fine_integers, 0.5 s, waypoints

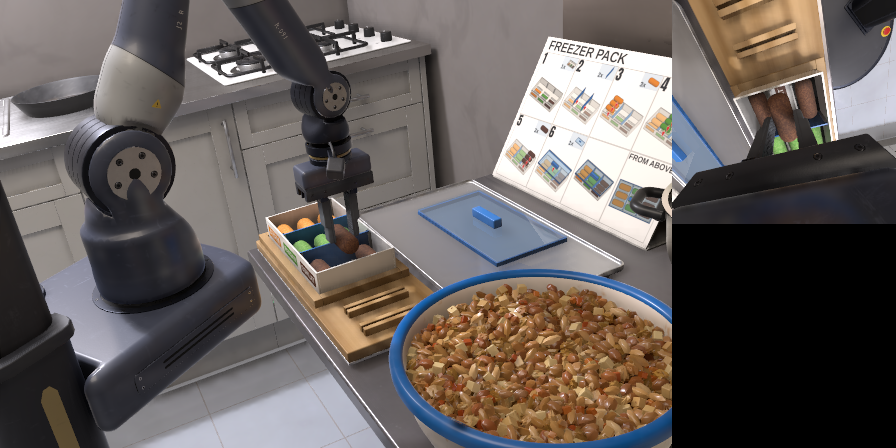R 339 -120 868, 0 0 -100, -84 55 0, 29. Base. Camera -454 -709 1347, 72 55 -43, 54 -83 -14
33857,-11973,86770,14941,-27617,34,2906,0,0,0

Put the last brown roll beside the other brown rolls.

33808,-11994,82757,14872,-27635,5,2007,22,12,1
